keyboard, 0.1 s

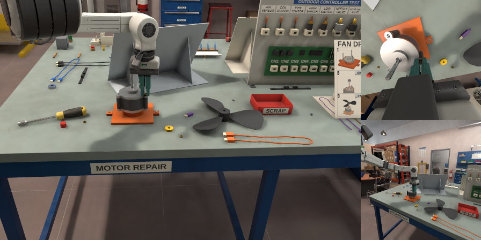R -104 490 1023, 0 100 0, 100 0 -1, 9. Base. Camera 1479, 2 51 86, 100 -4 0

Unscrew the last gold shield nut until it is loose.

> q12 x9
